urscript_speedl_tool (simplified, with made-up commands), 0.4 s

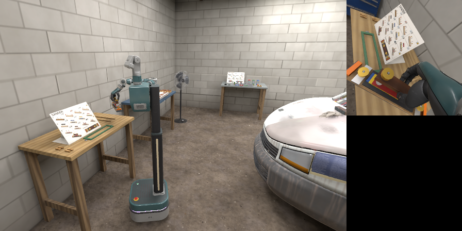R -628 518 1969, 1 100 -1, -89 0 -45, 22, tips 15 27 124, 24 64 126, 6 64 125, -10 43 56, -22 42 51. Base. Camera 768, 0 33 94, 100 0 0

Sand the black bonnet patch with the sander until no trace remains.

speedl(in_tool([0.001, 0.000, 0.000, 0.00, 0.00, 0.00]), a=5)
rq_move(236)
set_thumb([0.000, 0.000, 0.000])
set_index([0.000, 0.000, 0.000])
set_middle([0.000, 0.000, 0.000])
set_ring([0.000, 0.000, 0.000])
set_little([0.000, 0.000, 0.000])
set_base([-0.012, -0.013, -0.005])
